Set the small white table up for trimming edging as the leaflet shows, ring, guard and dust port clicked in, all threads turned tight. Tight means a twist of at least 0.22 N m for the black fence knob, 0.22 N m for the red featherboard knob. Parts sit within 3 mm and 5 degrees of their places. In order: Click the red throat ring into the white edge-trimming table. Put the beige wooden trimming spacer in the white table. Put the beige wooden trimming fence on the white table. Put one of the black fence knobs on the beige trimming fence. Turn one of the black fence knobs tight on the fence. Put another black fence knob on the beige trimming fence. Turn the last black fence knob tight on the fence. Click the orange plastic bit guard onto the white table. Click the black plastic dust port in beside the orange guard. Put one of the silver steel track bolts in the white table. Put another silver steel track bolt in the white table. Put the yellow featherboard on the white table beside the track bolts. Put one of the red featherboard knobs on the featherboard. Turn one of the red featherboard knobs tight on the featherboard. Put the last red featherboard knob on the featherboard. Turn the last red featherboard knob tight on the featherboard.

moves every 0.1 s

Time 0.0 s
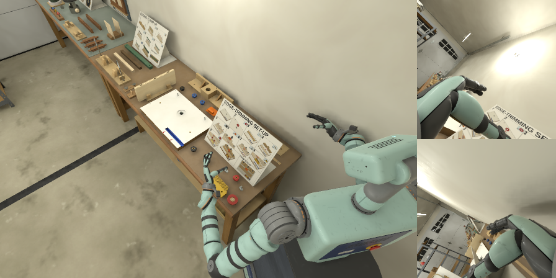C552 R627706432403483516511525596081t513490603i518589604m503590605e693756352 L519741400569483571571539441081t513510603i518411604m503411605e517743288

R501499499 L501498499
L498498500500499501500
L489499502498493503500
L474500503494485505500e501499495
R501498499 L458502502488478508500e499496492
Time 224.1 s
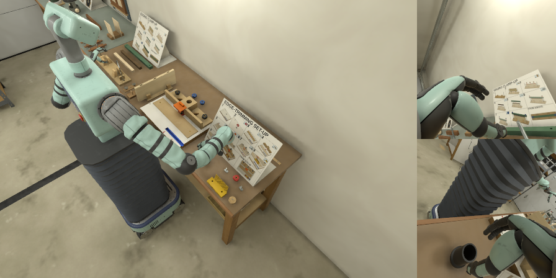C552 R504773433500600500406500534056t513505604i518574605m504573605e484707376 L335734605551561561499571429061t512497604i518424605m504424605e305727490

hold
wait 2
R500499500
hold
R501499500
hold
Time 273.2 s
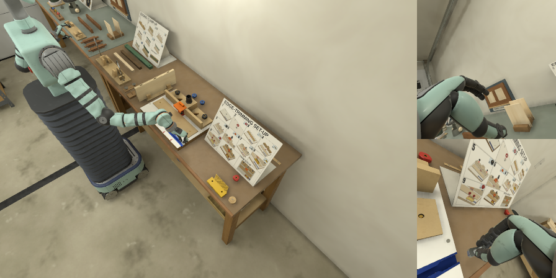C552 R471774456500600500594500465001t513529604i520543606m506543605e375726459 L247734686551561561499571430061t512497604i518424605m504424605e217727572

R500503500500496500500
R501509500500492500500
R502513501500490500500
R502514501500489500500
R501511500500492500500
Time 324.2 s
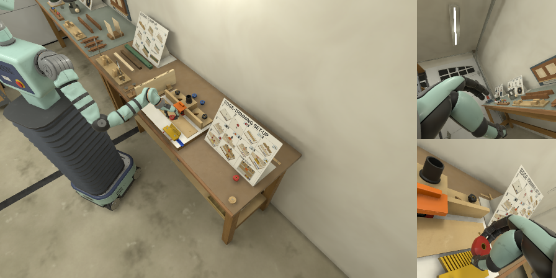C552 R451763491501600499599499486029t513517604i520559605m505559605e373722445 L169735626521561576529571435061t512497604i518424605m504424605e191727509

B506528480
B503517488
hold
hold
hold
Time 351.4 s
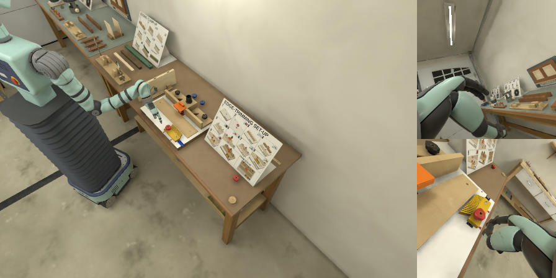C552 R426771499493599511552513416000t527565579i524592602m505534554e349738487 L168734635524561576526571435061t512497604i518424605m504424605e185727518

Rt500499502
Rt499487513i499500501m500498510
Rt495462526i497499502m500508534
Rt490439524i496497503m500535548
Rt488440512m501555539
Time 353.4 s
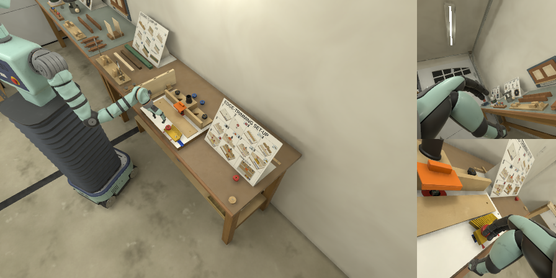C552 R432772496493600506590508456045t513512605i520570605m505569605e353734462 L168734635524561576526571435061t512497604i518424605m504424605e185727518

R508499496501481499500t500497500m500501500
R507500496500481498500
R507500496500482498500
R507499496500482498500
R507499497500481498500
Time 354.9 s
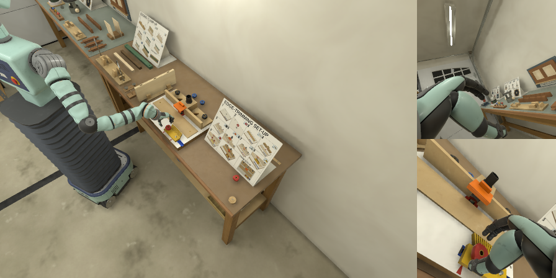C552 R443775489499600500586500552048t513509605i520570606m505570605e367711435 L169734635524561576526571435061t512497604i518424605m504424605e185727518

R501512501
R500511501
R499509501
hold
R500500501
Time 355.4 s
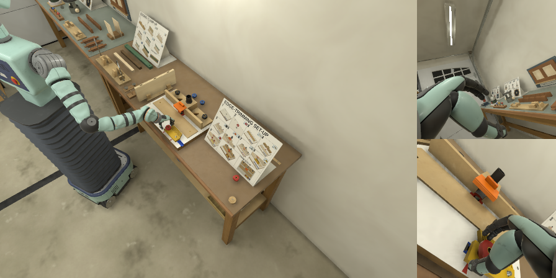C552 R443780489500600500585500553048t513509605i520570606m505570605e367713437 L169734635524561576526571435061t512497604i518424605m504424605e185727518

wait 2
Rt500505500i500496500m500495500
hold
Rt500505500i500495500m500495500
Rt500504500i500495500m500495500
Rt500504500i500495500m500495500
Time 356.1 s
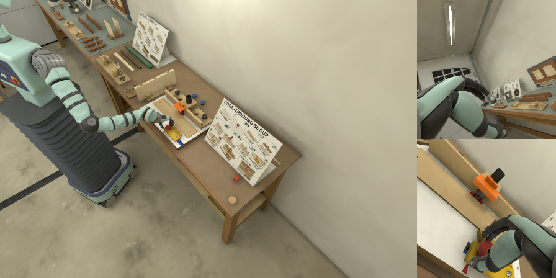C552 R443780489500600500585500553037t513515605i520564606m505564605e367713437 L168734635524561576526571435061t512497604i518424605m504424605e185727518

Rt500504500i500495500m500495500
R500499500t500504500i500494500m500501500
Rt500504500i500494500m500501500
Rt500505500i500494500
Rt500505500i500494500
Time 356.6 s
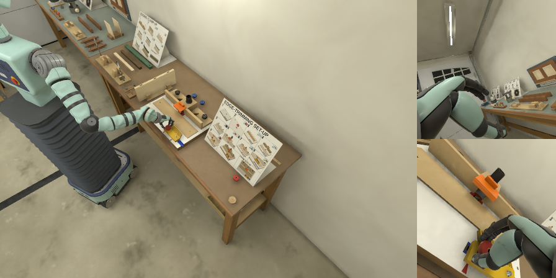C552 R443780489500600500585500553028t513520605i520557606m505564605e367713437 L169734635524561576526571435061t512497604i518424605m504424605e185727518

Rt500505500i500494500
Rt499505500i500494500
Rt499500500i500494500
Ri500493500
Ri500493500
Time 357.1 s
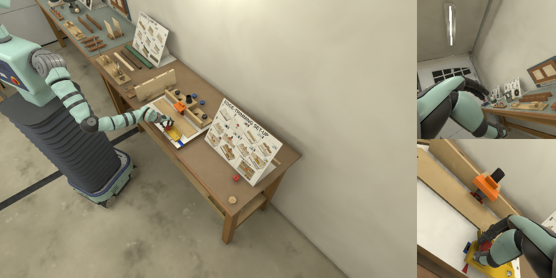C552 R443780489500600500585500553020t513523605i520548606m505564606e367713437 L168734635524561576526571435061t512497604i518424605m504424605e185727518

Rt500508498i499496498m500497499
Rt501517495i498493496m500492498
Rt502519494i498493496m500492498
Rt501519493i498492496m499490497
Rt500508497i500497499m499492497
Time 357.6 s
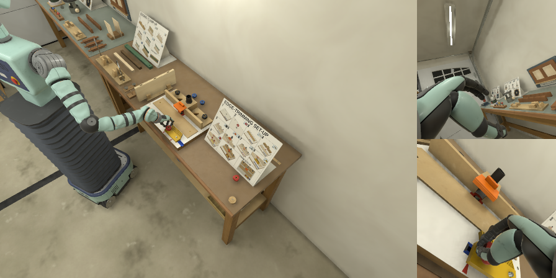C552 R443781489500600500585500553006t514533602i519541603m506561605e367713437 L168734635524561576526571435061t512497604i518424605m504424605e185727518

Rt501510496i499495498
Rt501513494i499493497m500493498
Rt502516493i498491496m500492498
R500499500500506500500t503520489i497489494m500490496
R500499500500517500500t503521487i496488493m500488495
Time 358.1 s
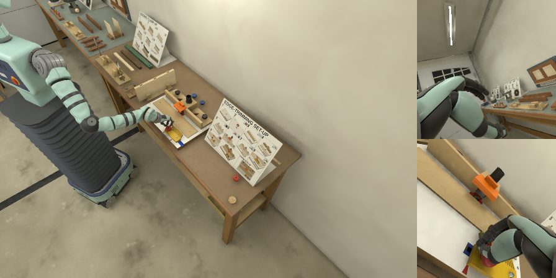C552 R443781490500600500587500550000t514539601i521542604m505557604e366714437 L169734635524561576526571435061t512497604i518424605m504424605e185727518

R500499500500525500500t503520487i495487493
R499498498499528500500t504519488i495486493m499487495
R499498497499522500500t504513493i496488495
R499499497499511500500m498487495
Ri496489495m498486494
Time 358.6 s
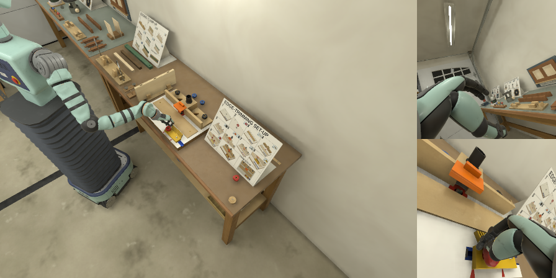C552 R443781491499600500599501515000t512550595i518536602m506555604e360724446 L169734635524561575526571434061t512497604i518424605m504424605e185727518

R498499495t505511493
R498499495500501500500i496489494m499485494
Rt505512493
Rt504504498i498496498m499489496
R498499495t502482507i502512503m499503500
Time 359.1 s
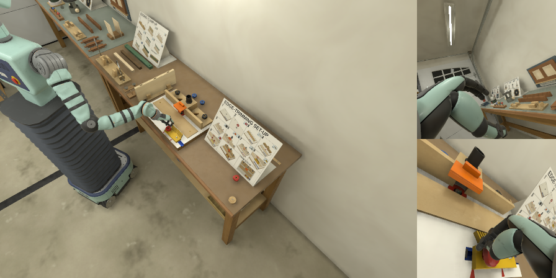C552 R443780491500600501599500514000t511550596i517536603m506555604e360724446 L169734635524561575526571434061t512497604i518424605m504424605e185727518

Rt501460509i503533504m500515501
Rt501457508i503536502m500518501
Rt501461506i504531501m499517500
Rt501481500i500513498m498512499
Rt501493499i499504499m499504499
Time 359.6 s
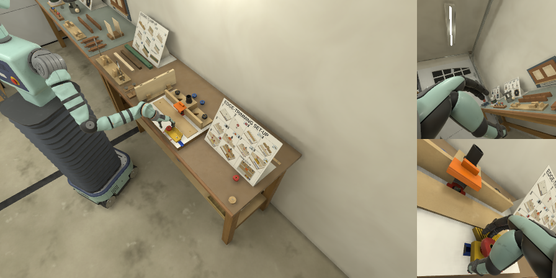C552 R443780489500600500599500514055t512507605i521572605m505576605e359724445 L168734634524561576526571435061t512497604i518424605m504424605e185727518

Rt501498500m500498500
hold
hold
hold
hold
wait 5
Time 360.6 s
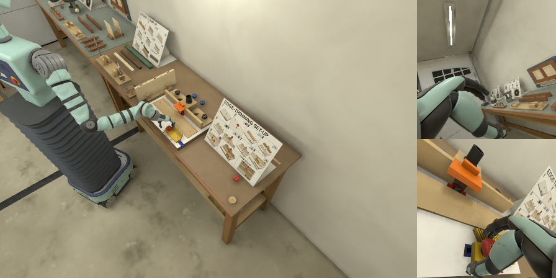C552 R443780489499600500599500514056t513505605i520573605m505574605e359724445 L168734635524561576526571435061t512497604i518424605m504424605e185727518

hold
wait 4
R500495501
R500490501
R500485501
R500480500
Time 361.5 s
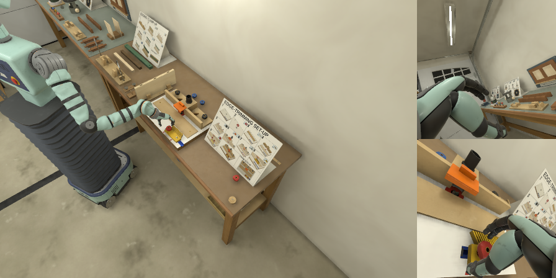C552 R443776489500600501599500514056t513505605i520573605m505574605e359724444 L168734635524561576526571435061t512497604i518424605m504424605e185727518

R500484500
hold
R501498501
hold
Ri500498500m500499500
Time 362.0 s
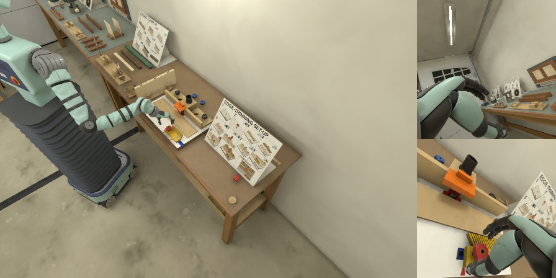C552 R443773489499600500599500514056t513505605i520573605m505574605e360723443 L168734635524561576526571435061t512497604i518424605m504424605e185727518

R500499501500497500500
R500499501500492500500t500511499i500493500m500494499
R500499500500488500500t500502500i500498500m500497500
R500499500500485500500t500508500i500495500m500496500
R500499500500483500500t500499500i500501500m500500501
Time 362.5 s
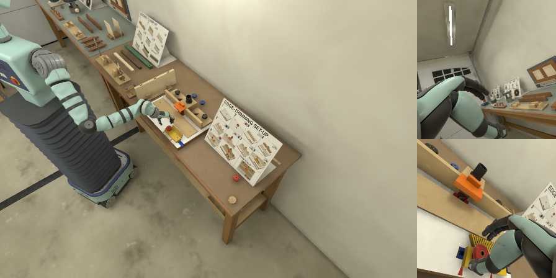C552 R443773489500600500594500533045t513511605i520568605m505569605e362719439 L168734635524561576526571435061t512497604i518424605m504424605e185727518

R501499501500482500500
R501499501500482500500
R500500501500483500500
R500503501500487500500
R500506501500491500500
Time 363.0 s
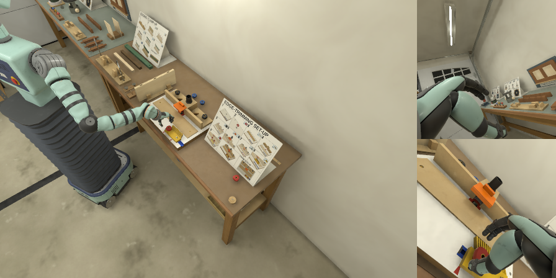C552 R443774489500600500580500559047t513510604i520569605m505570605e368711435 L168734635524561576526571435061t512497604i518424605m504424605e185727518

R500509501
R500512501500499500500
R500511501
R500509501
R500505501
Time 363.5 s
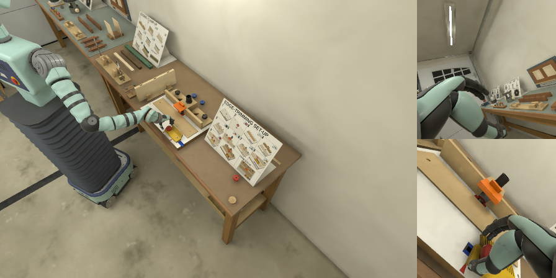C552 R443781489500600500579500561048t513510604i520569605m505570605e368712437 L168734635524561576526571435061t512497604i518424605m504424605e185727518

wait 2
Rt500501500i500499500m500499500
Rt500505500i500495500m500495500
hold
Rt500505500i500495500m500495500
Rt500504500i500495500m500495500
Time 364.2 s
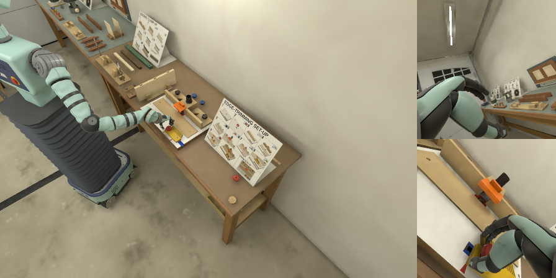C552 R443781489500600500579500561038t513514605i520565605m505565606e368713437 L168734635524561576526571435061t512497604i518424605m504424605e185727518

Rt500504500m500495500
Rt500504500i500496500m500494500
Rt500504500i500496500m500494500
Rt500504500i500496500m500494500
Rt500504500i500496500m500494500
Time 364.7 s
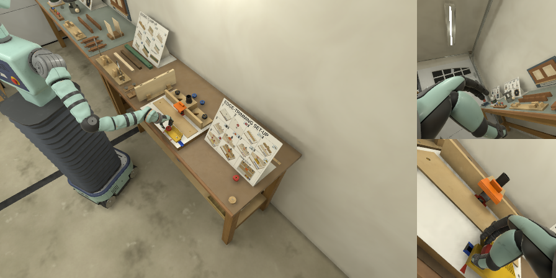C552 R443781489500600500579500561027t513519605i520559605m505558606e368713437 L168734635524561576526571435061t512497604i518424605m504424605e185727518

Rt499504500i500496500m500499500
Rt499505500i500496500
Rt500505500i500496500
Rt500505500i500496500
Rt500505500i500496500
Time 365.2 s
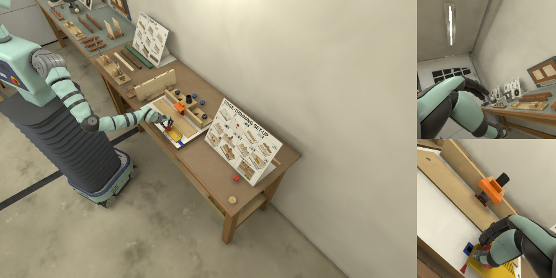C552 R443781489500600500579500561016t513526605i520552605m505557606e368713437 L168734635524561576526571435061t512497604i518424605m504424605e185727518

Rt500505500i500496500
Rt500501500i500495500
Ri500495500
Ri500495500
Ri500495500
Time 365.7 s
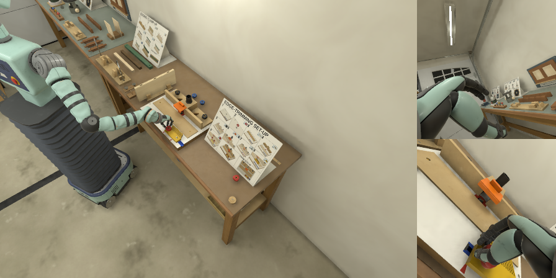C552 R443781489500600500579500561011t513528605i520546605m505557606e368713437 L168734635524561576526571435061t512497604i518424605m504424605e185727518

Rt500509497i499497498m500495498
Rt501517494i498494497m500491497
Rt501517494m500491497
Rt501513495i499496498m499491497
Rt502514494i499493497m499491496
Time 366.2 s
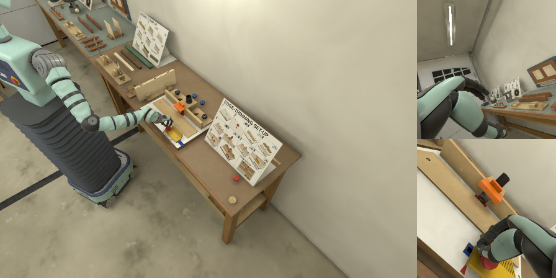C552 R443781490500600500579500561000t513537602i519543605m506553605e368713437 L169734635524561576526571435061t512497604i518424605m504424605e185727518

Rt502516491i498491495m499490495
Rt503518490i497489495m500489495
Rt504520487i497487493m499488494
R500499498500508500500t505521486i497484492m499487493
R500498498500519500500
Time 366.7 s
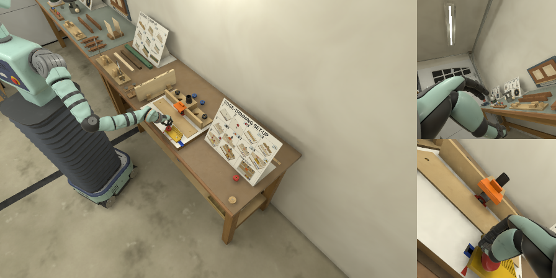C552 R443781490500600500582500558000t511543599i517544604m505549603e367714438 L168734635524561576526571434061t512497604i518424605m504424605e185727518

R500498498500526500500t506520488
R500498497500528500500m499487494
R500498496499529499500i497490495m499486493
R500499496499529499500m499485493
R499499494499520500500t505517489m500484492
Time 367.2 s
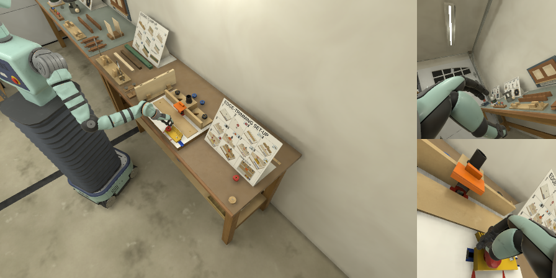C552 R443780491500600501599500516000t512547598i518537602m505551604e358726448 L169734635524561575526571434061t512497604i518424605m504424605e185727518

R499500493499509500500
Ri497490495
hold
Rt503511494i498494497m495488495
Rt502505498i500497498m496492497
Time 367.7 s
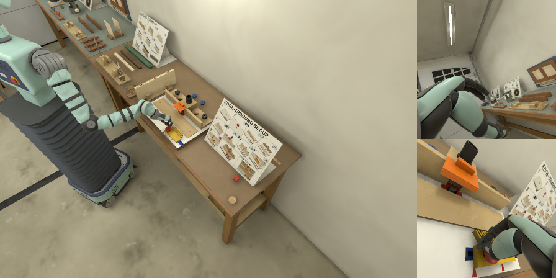C552 R443780491500600501600500504000t512547599i518537603m508551605e357728450 L168734635524561576526571434061t512497604i518424605m504424605e185727518

Rt501497502i501501500m497496499
Rt500490505i502504502m499500501
hold
R500499498500500500500i501503501
Rt501495502i501501500m498498499
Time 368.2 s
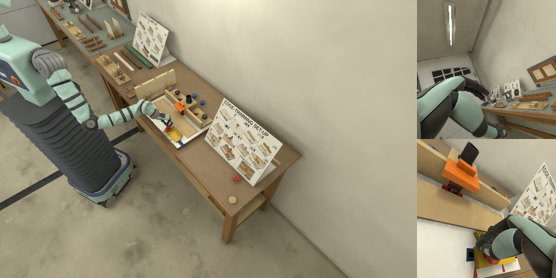C552 R443780491501600501600499504000t510541602i520540604m507552606e357728450 L168734635524561575526571434061t512497604i518424605m504424605e185727518

Ri501500500m499497499
Rt501499501
Rm499497499
Rt501499500
Rt501490502i501508502m499504500
Rt501476502i502521502m500515500
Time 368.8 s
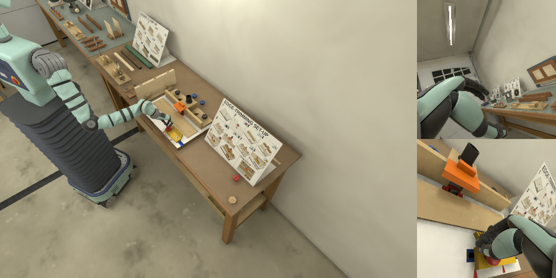C552 R443780491501600501600499505000t511536604i522542605m506552606e357728450 L168734635524561576526571434061t512497604i518424605m504424605e185727518

Rt501469501i501528501m500520500
Ri499524499m499520499
Rt501486499i497515499m499515499
Rt501494499i497507499m499506499
Rm500500499
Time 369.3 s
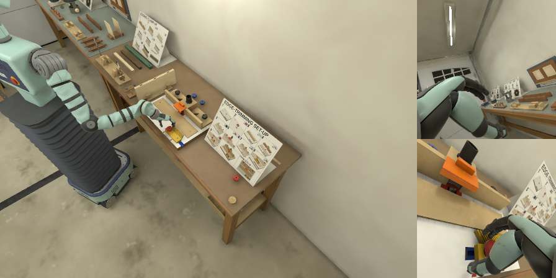C552 R443780490500600501600499504056t512506605i520572605m505577605e357728450 L169734635524561576526571435061t512497604i518424605m504424605e185727518

Rm500497500
hold
hold
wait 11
R500498501
R500493501
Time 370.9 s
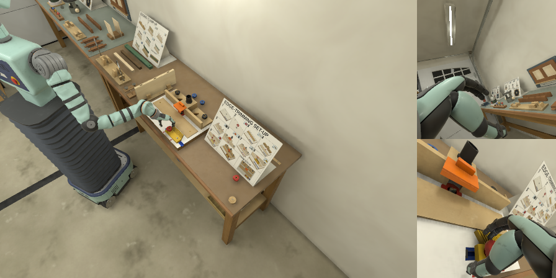C552 R443780491500600501600500504056t513505605i520573605m505574605e357728450 L168734635524561576526571435061t512497604i518424605m504424605e185727518

R500488500
R500483500
R500481501
R500487501
hold
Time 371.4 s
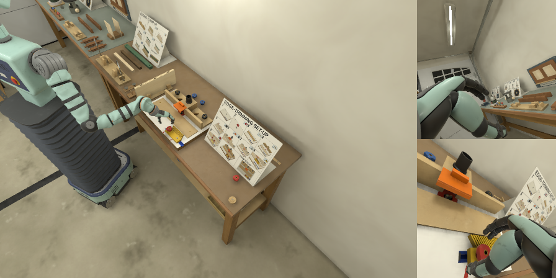C552 R443773490501600501600499504056t513505605i520573605m505574605e358727449 L168734635524561576526571435061t512497604i518424605m504424605e185727518

hold
hold
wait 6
R501499500500496500500t500503500i500496500m500497500
R501499499500491500500t500504500i500497500m500498500
R500499499500486500500t501516499i500492500m500492499
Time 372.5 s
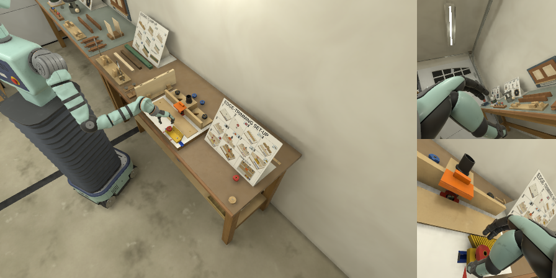C552 R443773490500600501599499511052t513507605i520571605m505572605e358726447 L168734635524561576526571435061t512497604i518424605m504424605e185727518

R499500498500484500500t500501500i500499500m500499500
R500499498500483500500t500499500m500499500
R500499498500482500500
R500500498500483501500
R500500499500484501500
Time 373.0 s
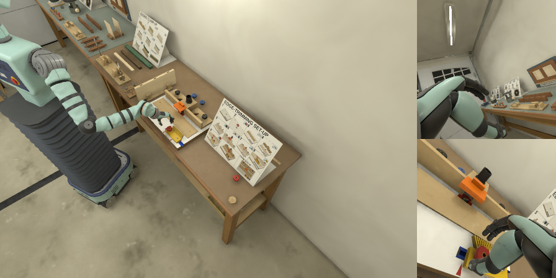C552 R443773489500600500591500542047t513510605i520569605m505569605e363717438 L168734635524561576526571435061t512497604i518424605m504424605e185727518

R500504499500488500500
R500507500500492500500
R500511500
R500512500
R500510501
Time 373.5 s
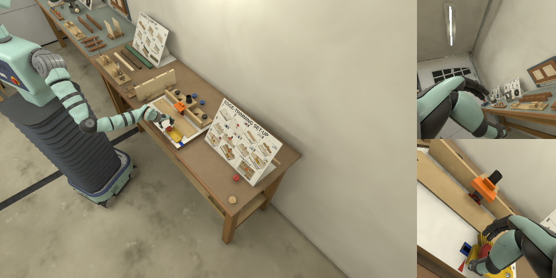C552 R443778488500600500585500553047t513510605i520569605m505569605e365715437 L168734635524561576526571435061t512497604i518424605m504424605e185727518

R500508502
R500504501
hold
hold
Rt500505500i500495500m500495500
hold
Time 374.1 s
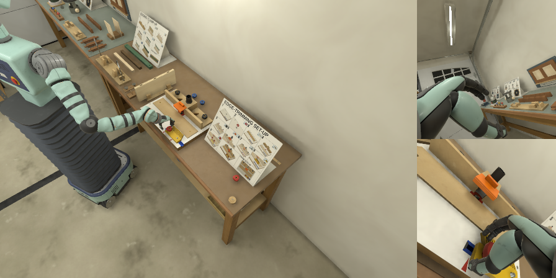C552 R443781488500600500585500553046t513510605i520569605m505568605e365716438 L168734635524561576526571435061t512497604i518424605m504424605e185727518

Ri500495500
Rt500504500i500495500m500496500
Rt500504500i500496500m500496500
Rt500504500i500496500m500496500
Rt500504500i500496500m500496500
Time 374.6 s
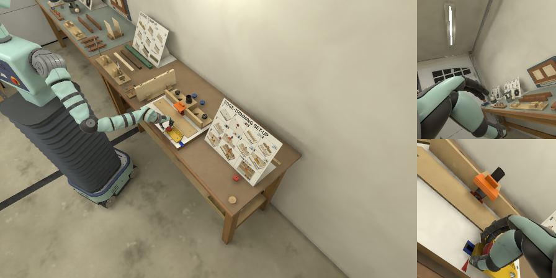C552 R443781488500600500585500553033t513516605i520561605m505562605e365716438 L168734635524561576526571435061t512497604i518424605m504424605e185727518

Rt500504500i500496500m500496500
Rt499504500i500496500m500501500
Rt499504500i500496500
Rt500505500i500496500
Rt500505500i500496500
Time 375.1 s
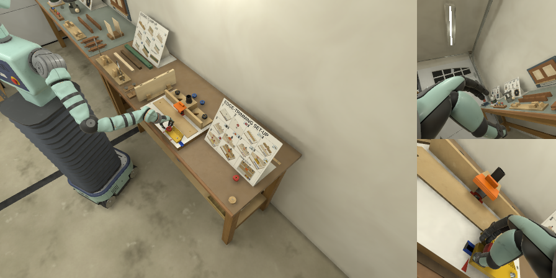C552 R443781488500600500585500553023t513523605i520555605m505562605e365716438 L168734635524561576526571435061t512497604i518424605m504424605e185727518

Rt500505500i500496500
Rt500505500i500496500
Rt500505500i500496500
Rt500505500i500495500
Rt500505500i500495500
